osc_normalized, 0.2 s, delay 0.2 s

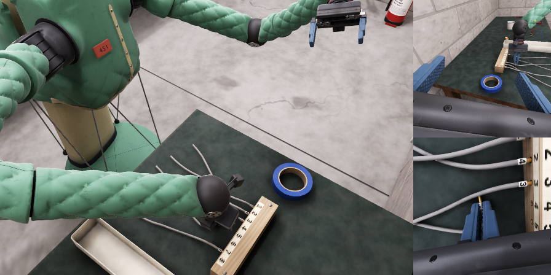R 727 -349 14, 2 24 -97, 100 -7 0, 5. L 833 121 318, 21 -96 -18, -94 -15 -31, 110. Camera 881 -739 875, -28 57 -78, 89 45 1

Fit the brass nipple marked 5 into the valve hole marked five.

[0.009, -0.033, 0.009, 0.015, -0.024, -0.172, 1.00, 0.000, 0.000, 0.000, 0.000, 0.000, 0.000, -1.00]
